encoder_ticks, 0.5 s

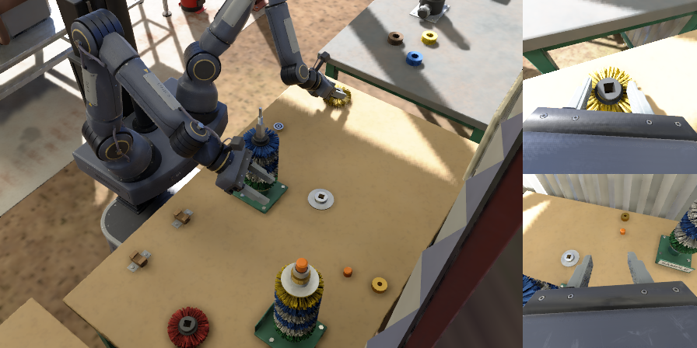R joints -71 26 -76 110 -112 -26 -77, 549 -129 949, 73 31 -61, 39 -92 0, 55. L joints 47 25 27 126 58 -60 136, 409 486 759, 35 71 -61, 89 -45 0, 55. Torso joints 345. Base. Camera 971 -731 1894, -37 52 -77, 81 59 0
1241,2349,1185,3296,769,1749,1172,55,2581,2338,2357,3478,2706,1370,3596,55,345,0,0,2048

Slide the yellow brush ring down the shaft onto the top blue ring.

1241,2349,1185,3296,769,1749,1172,55,2580,2326,2359,3481,2712,1375,3590,25,345,0,0,2048
